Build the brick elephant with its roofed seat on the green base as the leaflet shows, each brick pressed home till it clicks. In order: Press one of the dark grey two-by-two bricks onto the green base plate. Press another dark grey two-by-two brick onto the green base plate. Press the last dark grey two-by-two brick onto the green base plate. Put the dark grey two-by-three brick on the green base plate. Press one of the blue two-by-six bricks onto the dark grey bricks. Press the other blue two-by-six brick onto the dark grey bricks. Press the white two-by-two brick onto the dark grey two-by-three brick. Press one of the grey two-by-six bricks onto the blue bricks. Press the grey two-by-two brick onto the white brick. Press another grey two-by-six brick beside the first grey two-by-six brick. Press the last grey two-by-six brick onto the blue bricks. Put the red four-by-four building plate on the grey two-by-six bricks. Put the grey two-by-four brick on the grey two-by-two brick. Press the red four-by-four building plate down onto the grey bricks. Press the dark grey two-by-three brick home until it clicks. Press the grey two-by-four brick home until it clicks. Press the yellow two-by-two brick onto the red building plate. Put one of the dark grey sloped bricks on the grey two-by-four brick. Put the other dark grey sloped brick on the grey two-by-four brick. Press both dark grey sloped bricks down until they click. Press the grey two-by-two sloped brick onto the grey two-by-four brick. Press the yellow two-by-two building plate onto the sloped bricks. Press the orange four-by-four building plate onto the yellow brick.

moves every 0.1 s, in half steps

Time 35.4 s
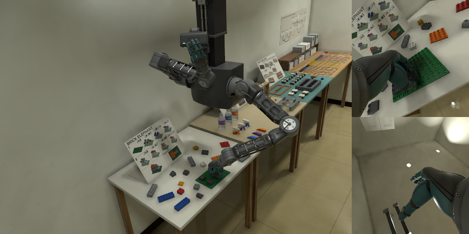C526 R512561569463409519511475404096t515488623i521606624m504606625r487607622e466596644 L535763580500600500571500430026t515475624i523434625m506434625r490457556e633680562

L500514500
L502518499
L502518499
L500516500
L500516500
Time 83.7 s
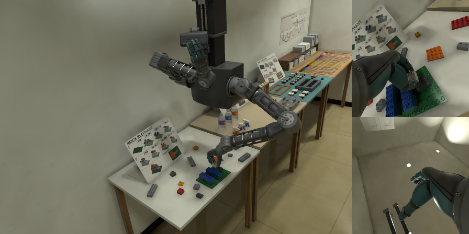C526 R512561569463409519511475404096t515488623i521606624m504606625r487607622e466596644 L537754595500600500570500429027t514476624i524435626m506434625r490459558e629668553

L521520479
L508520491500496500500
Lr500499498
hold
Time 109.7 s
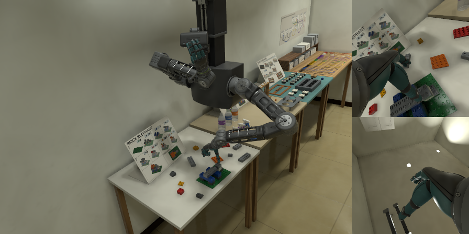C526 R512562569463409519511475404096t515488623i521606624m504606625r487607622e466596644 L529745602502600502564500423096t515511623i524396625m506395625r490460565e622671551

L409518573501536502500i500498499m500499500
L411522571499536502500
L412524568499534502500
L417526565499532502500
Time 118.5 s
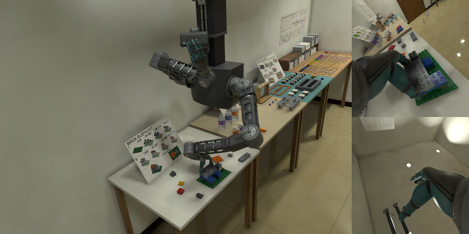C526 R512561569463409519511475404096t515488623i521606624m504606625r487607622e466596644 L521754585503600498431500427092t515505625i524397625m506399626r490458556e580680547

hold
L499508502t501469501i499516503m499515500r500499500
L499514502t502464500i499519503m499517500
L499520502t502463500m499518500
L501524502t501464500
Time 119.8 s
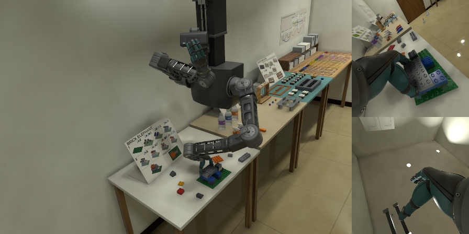C526 R512562569463409519511475404096t515488623i521606624m504606625r487607622e466596644 L520755585503600498431501428091t516503624i524397625m506398625r490457556e580680547

hold
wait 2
L500498500t501473501i499515503m500514500
L500496500t500491501i500505501m500505500
L500492500t500501500i500499500m500499500
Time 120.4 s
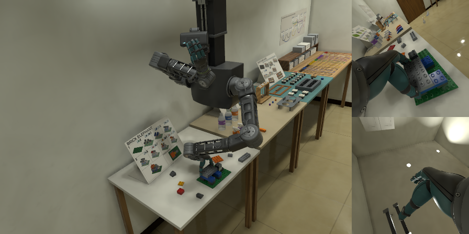C526 R512561569463409519511475404096t515488623i521606624m504606625r487607622e466596644 L520755585503600498431501427092t515504624i524397625m506398625r490457556e580680547

L499486498t500503500i500498500m500497500
L498464499t500504500i500497499m500497500
L498444499t500507498m500497500r500502504
L500454500t500505499i499499500r500501505
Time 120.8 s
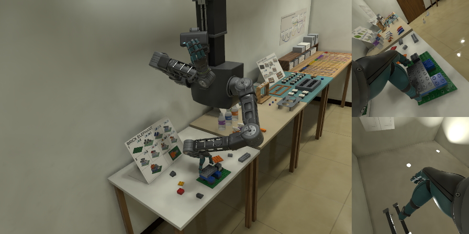C526 R512561569463409519511475404096t515488623i521606624m504606625r487607622e466596644 L520749585502600498431500427096t515509624i524396625m506394625r490457556e581677546

Lm500499500r500501506
Lr500501506
Lr500501505
hold
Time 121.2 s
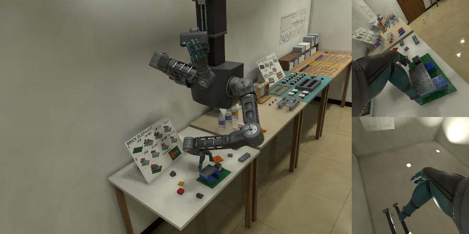C526 R512561569463409519511475404096t515488623i521606624m504606625r487607622e466596644 L520746585502600498431500427096t515512623i524394624m506393625r490459564e581677546

R500498500
R500494500
R500486500e500486500 L500502500e496490501
R500478500e500476500 Le495482504
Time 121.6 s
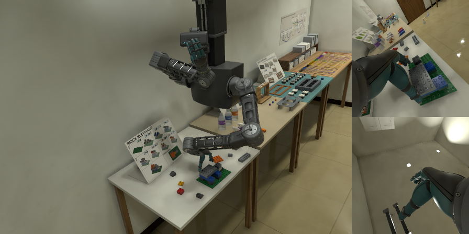C526 R512560569463409519511475404096t515488623i521606624m504606625r487607622e466595644 L521746585503600498431500427096t515512623i524394624m506393625r490459565e581676546

R500472500e500468500 Le493478506
R500468500e500466500 Le494480508
R500462500e500462500 Le494476508
R500458500e500458500 Le494474508
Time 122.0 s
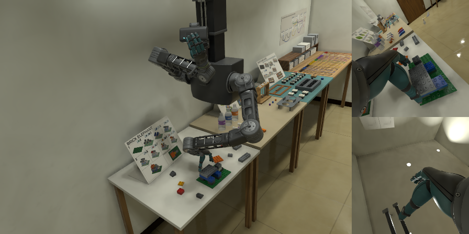C526 R512553569463409519511475404096t515488623i521606624m504606625r487607622e466588644 L520746585503600498431500427096t515512623i524394624m506393625r490459565e580671547

R500458500e500458500 Le493474511
R500456500e500456500 Le493474511
R500458500e500456500 Le493474511
R500460500e500458500 L500500500e493474511
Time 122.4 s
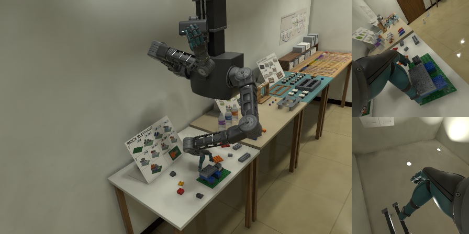C526 R512545569463409519511475404096t515488623i521606624m504606625r487607622e466579644 L520746585503600498431500427096t515512623i524394624m506393625r490459565e578666549

R500464500e499462498 Le493476511
R500468500e499468498 Le494480508
R500476500e500476500 Le495484506
R500482500e500482500 L501498502e497488503
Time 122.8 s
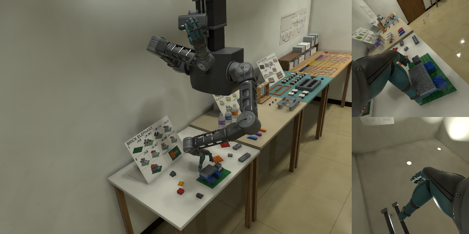C526 R512538569463409519511475404096t515488623i521606624m504606625r487607622e466573644 L520746585503600498431500427096t515512623i524394624m506393625r490459565e577662551

R500488500
hold
R500500500
hold
hold
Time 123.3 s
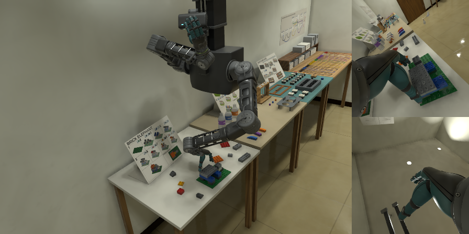C526 R512537569463409519511475404096t515488623i521606624m504606625r487607622e466572644 L520746585502600498431500427096t515512623i524394624m506393625r490459565e577661551

L517480509
L540464523500502500500
L570472539
L591494552500502500500
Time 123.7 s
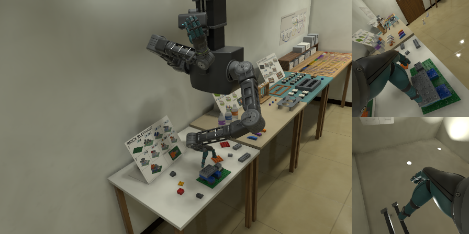C526 R512537569463409519511475404096t515488623i521606624m504606625r487607622e466572644 L527741589502600498431500428096t515512623i524394624m506393625r490459565e584659549

L602512561502502499500
L604516563502504501500
L602518561e564496504
L604518561
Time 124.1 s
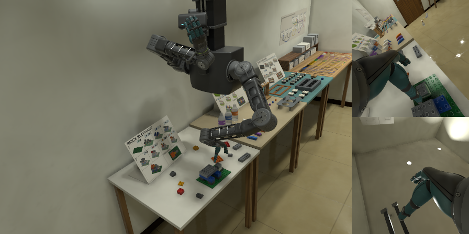C526 R512537569463409519511475404096t515488623i521606624m504606625r487607622e466572644 L548744602501600498429500429096t515512623i524394624m506393625r490459565e598659550

L604518561502504499500
L604518561
L602518561502504499500
L601520559
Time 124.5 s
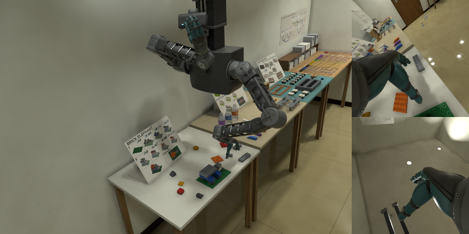C526 R512537569463409519511475404096t515488623i521606624m504606625r487607622e466572644 L569748614501600499428500431096t515512623i524394624m506393625r490459565e610659552

L596522557501502502500
L586528549501502502500
L565536537
L543540525500502500500
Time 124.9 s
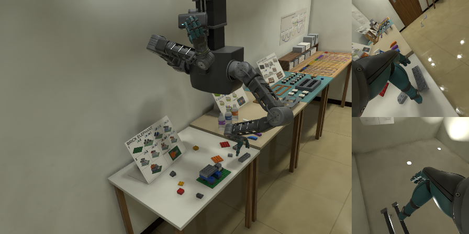C526 R512537569463409519511475404096t515488623i521606624m504606625r487607622e466572644 L586754624500600499427500432096t515512623i524394624m506393625r490459565e618660556

L521528513
hold
hold
hold
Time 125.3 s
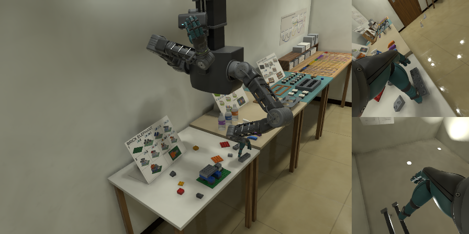C526 R512537569463409519511475404096t515488623i521606624m504606625r487607622e466572644 L588758626500600499427500432096t515512623i524394624m506393625r490459565e618662557

hold
L498508492502502499500
L496516487
L497526489
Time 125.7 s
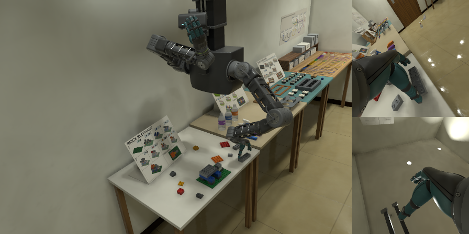C526 R512537569463409519511475404096t515488623i521606624m504606625r487607622e466572644 L588760624500600500426500433096t515512623i524394624m506393625r490459565e617662557

L499530496
L500530500
L500528500
L500520500
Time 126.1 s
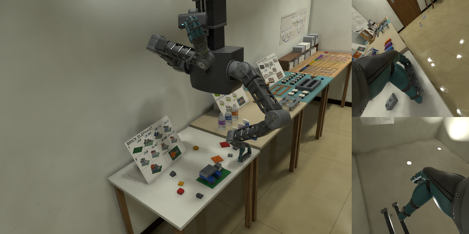C526 R512537569463409519511475404096t515488623i521606624m504606625r487607622e466572644 L588766624500600500426500433096t515512623i524394624m506393625r490459565e616664558

L501512502
hold
hold
hold
Lt500495501i500508501m500505500
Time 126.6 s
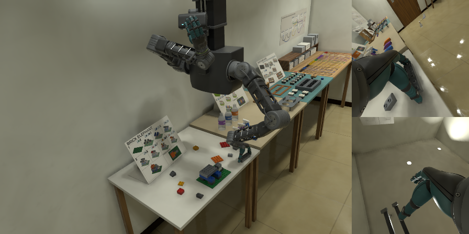C526 R512537569463409519511475404096t515488623i521606624m504606625r487607622e466572644 L588767624500600500426500433096t515512623i524394624m506393625r490459565e615665559

hold
Li500507501m500505500
Li500500501m500506500
hold
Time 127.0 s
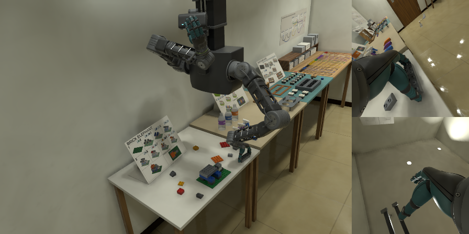C526 R512537569463409519511475404096t515488623i521606624m504606625r487607622e466572644 L588767624500600500426500433095t515509623i524399625m506399625r490459565e615665559

Lt500496501i500501500m500501500
Lt500489503i500507501m500503501
Lt500481503i500510501m500507501r500500497
Lt500476503i499511502m500511501
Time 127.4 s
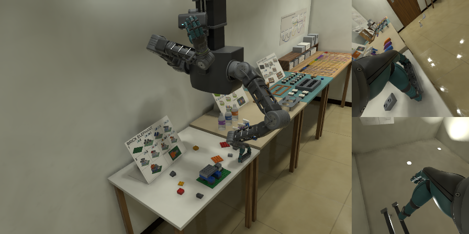C526 R512537569463409519511475404096t515488623i521606624m504606625r487607622e466572644 L588767624500600500426500433093t515508624i524400625m506400625r490459565e615665559

Lr500500497
Lt500479502i499512502r500500497
hold
Lr500500497
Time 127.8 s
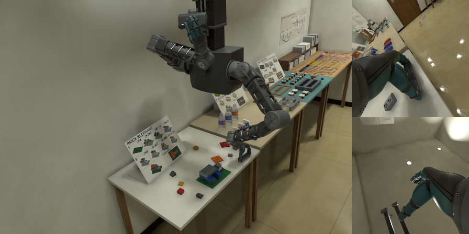C526 R512537569463409519511475404096t515488623i521606624m504606625r487607622e466572644 L588767624500600500426500433091t515506624i524400625m507400626r490459561e615665559

hold
Lr500499497
hold
L498488499
L497466497r500499498
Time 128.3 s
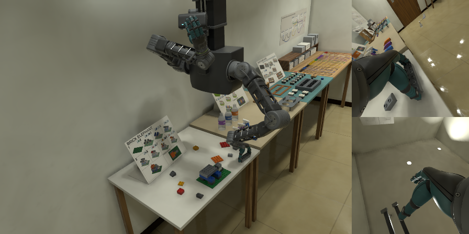C526 R512537569463409519511475404096t515488623i521606624m504606625r487607622e466572644 L588766624500600500426500433091t515506624i524400625m507400626r490458557e615665558

L485448486
L465440467500498500500e501464477
L440444447
L425456431500496500500
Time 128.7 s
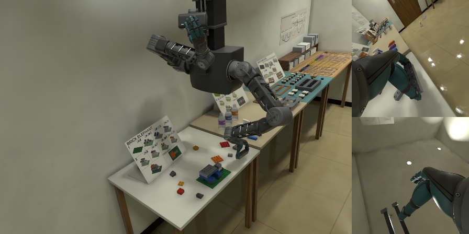C526 R512537569463409519511475404096t515488623i521606624m504606625r487607622e466571644 L581755618500600500427500432091t515506624i524400625m507400626r490457556e616658554

L419468424
L414476421
L411478420500498500500
L411480420500496500500
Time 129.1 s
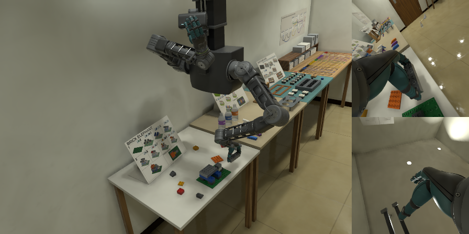C526 R512537569463409519511475404096t515488623i521606624m504606625r487607622e466571644 L565749602500600500428500431091t515506624i524400625m507400626r490457556e610656550

L413480420
L413480420500498500500e449492484
L413482420500498500500e445492485
L415488419e445496489
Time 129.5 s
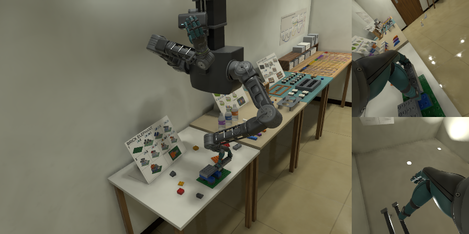C526 R512537569463409519511475404096t515488623i521606624m504606625r487607622e466572644 L547745586500600501429501430091t515506624i524400625m507400626r490457556e600654547

L424502429498498501500e446504495
L437520442
L457536461498498501500
L479544479500498500500
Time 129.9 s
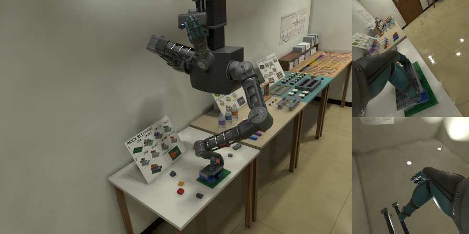C526 R512537569463409519511475404096t515488623i521606624m504606625r487607622e466572644 L534748574500600500430501429091t515506624i524400625m507400626r490457556e590656547

L494536493
L500518500
hold
hold
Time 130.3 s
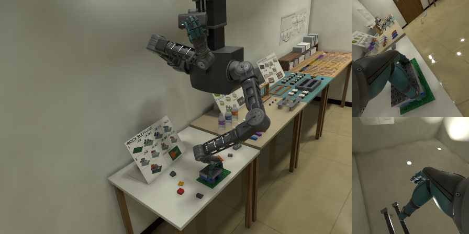C526 R512537569463409519511475404096t515488623i521606624m504606625r487607622e466572644 L533752573500600501430501428091t515506624i524400625m507400626r490457556e588658548

hold
hold
L500500500
Lt502480503m499511500r500499500
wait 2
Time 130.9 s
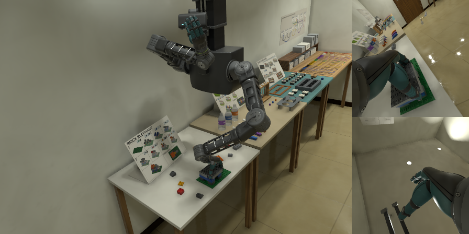C526 R512537569463409519511475404096t515488623i521606624m504606625r487607622e466572644 L533752573500600500430501428092t516507624i523400625m506400625r490457556e588658548

L496506501502498501500
L493510504503498503500t500479502m500510500
L495510506503498503500
L500506506
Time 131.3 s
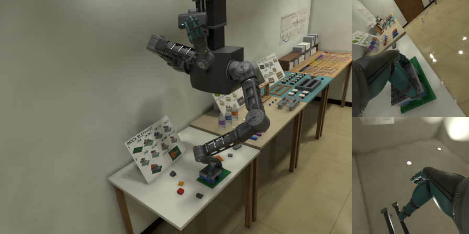C526 R512537569463409519511475404096t515488623i521606624m504606625r487607622e466572644 L532754574499600502431501427091t516507624i523400625m506400625r490457556e588659549

L499504502
L496502501t499479502i500512502
L493502498
L495502497
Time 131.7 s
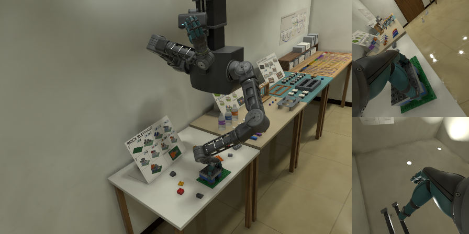C526 R512537569463409519511475404096t515488623i521606624m504606625r487607622e466572644 L532754574499600502431501427091t515506624i524400625m506400625r490457556e587660549

L496502499
L498502501
L501502504
L504504505
hold
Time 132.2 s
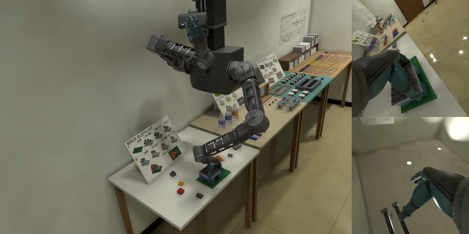C526 R512537569463409519511475404096t515488623i521606624m504606625r487607622e466572644 L532754574498600502431501427091t515507624i524401625m506400625r490457556e587660549

L501504502
L498504501
L498504499
L497504497
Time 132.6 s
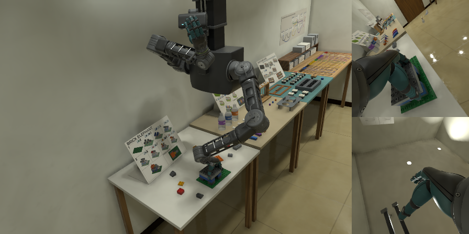C526 R512537569463409519511475404096t515488623i521606624m504606625r487607622e466572644 L532754574499600502431501427091t515506624i524400625m506400625r490457556e587660549

hold
L499504498
L502504499
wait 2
L502510499t501470502i499517502m500516500
L502514499t502465501i499520502m500518499
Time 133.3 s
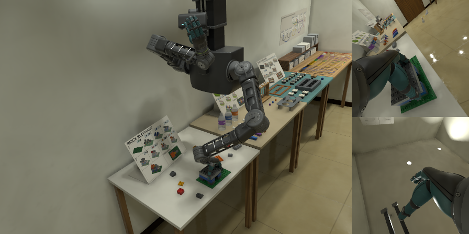C526 R512537569463409519511475404096t515488623i521606624m504606625r487607622e466572644 L531755574499600502431501427091t514506624i524401625m506400625r490457556e587660549

L502520499t502464501
L502524499
L502526501t502463501i499518502m500518500
L502524501
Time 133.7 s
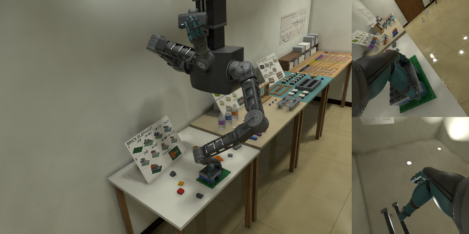C526 R512537569463409519511475404096t515488623i521606624m504606625r487607622e466572644 L531756574499600503431501427091t514506624i524400625m506400624r490457556e586661550

L504524501
L504520501
L504508501
L504498501
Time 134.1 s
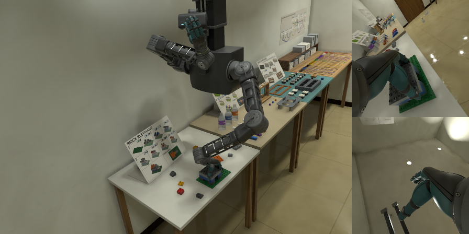C526 R512537569463409519511475404096t515488623i521606624m504606625r487607622e466572644 L531756574499600503431501427091t514506624i524400625m507400625r490457556e586661550

L504496501
hold
hold
hold
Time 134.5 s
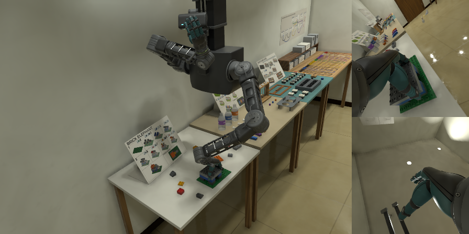C526 R512537569463409519511475404096t515488623i521606624m504606625r487607622e466572644 L532756574499600502431501427091t515505624i524400625m507400625r490457556e587661550

hold
L500498500t500481502i499509502m500509501
L500496500t499500500i500500501m500500501
L500492500t500502500i500498500m500498500
L500486500t500504499i500499500m500497499
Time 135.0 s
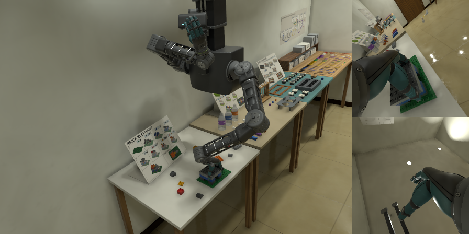C526 R512537569463409519511475404096t515488623i521606624m504606625r487607622e466572644 L532755574499600502431501427096t514508624i524397625m507398625r490456556e587660550

L498464499t501505499i500496499m500494500r500501502e507478488
L498444499m500495500r500501505
L499454498i500498499m500498500r500501505
Lr500501505
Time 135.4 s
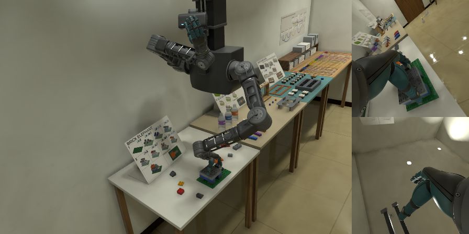C526 R512537569463409519511475404096t515488623i521606624m504606625r487607622e466572644 L532746574498600502431500427096t515513623i524394624m507393625r490458560e589656547

Lt500499500r500501505
Lr500501504
Lr500501503
Lm499501501
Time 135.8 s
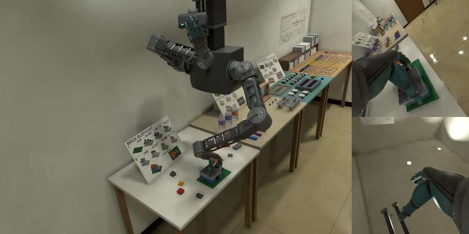C526 R512537569463409519511475404096t515488623i521606624m504606625r487607622e466572644 L532746574499600502431501427096t515512623i524394624m507394625r490459565e589656547

Li497500500m498516499
Li494500500m498547486
Li493500500m500558461
Li494501500m501542454
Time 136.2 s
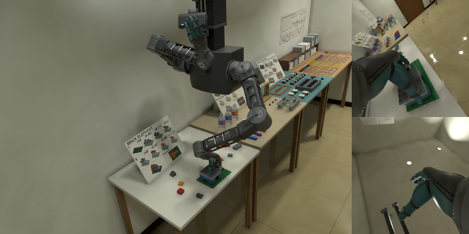C526 R512537569463409519511475404096t515488623i521606624m504606625r487607622e466572644 L532746574499600502431501427076t515512623i517394624m505448600r490459565e589656547

Li497501500m502517464r500500501
hold
hold
hold
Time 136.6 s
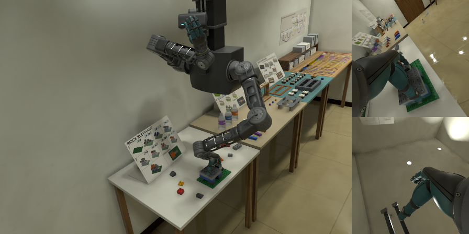C526 R512537569463409519511475404096t515488623i521606624m504606625r487607622e466572644 L532746574499600502431501427071t515512623i516395624m507456574r490459566e589656547

Lt501501500
hold
Lt500501500
Lt499500500
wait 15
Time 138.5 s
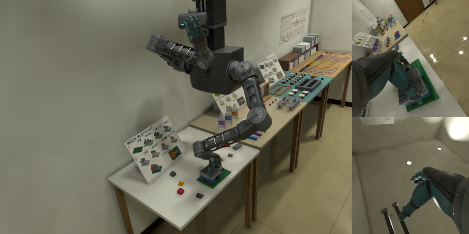C526 R512537569463409519511475404096t515488623i521606624m504606625r487607622e466572644 L532746574499600502431501427072t515513623i516395624m507456574r490459566e589656547

L506480519500494500500t500488502i500517500
L513464544500488500500i500518497
L523470577500480500500t500487501i500516494
L530494600502474499500t500491496i500506492
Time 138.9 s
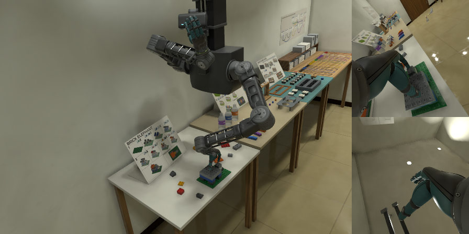C526 R512537569463409519511475404096t515488623i521606624m504606625r487607622e466572644 L534742582498600502437500423051t515501625i516413621m507456574r490459566e594655547

L534510613501472498500t500491491i500504492
L536514612499472498500t500490486i500504493e525518513
L536516612500472500500t501489496i500506499m500500499r500500499
L536516612500472500500t499500501i499501498m499500500
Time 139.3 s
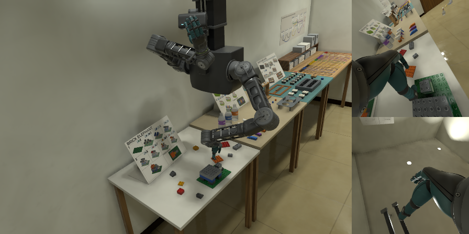C526 R512537569463409519511475404096t515488623i521606624m504606625r487607622e466571644 L541744605499600501453500412035t516487614i516419613m507456574r490459566e599659550

L536518614502472499500t499500496
L535516615502472499500t499496495i500503499m500500499
L534516613500472500500t500499494i500500499m501500500r500500501
L536516612500472500500t500501498
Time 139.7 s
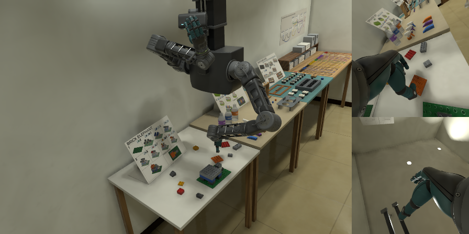C526 R512537569463409519511475404096t515488623i521606624m504606625r487607622e466572644 L548748628499600501471501404031t515485611i515422612m506456573r490459566e603666555

L536518612500472500500i500498499m500500501
L538516614499472498500
L536516614499472498500
L536518612500472500500
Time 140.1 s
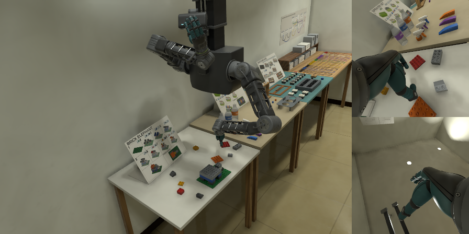C526 R512537569463409519511475404096t515488623i521606624m504606625r487607622e466572644 L555751650500600500491500400034t515487610i515420611m506456574r490459566e607675564

L534522605500472500500
L530526593500476500500
L523534570500480500500
L516540547500486500500
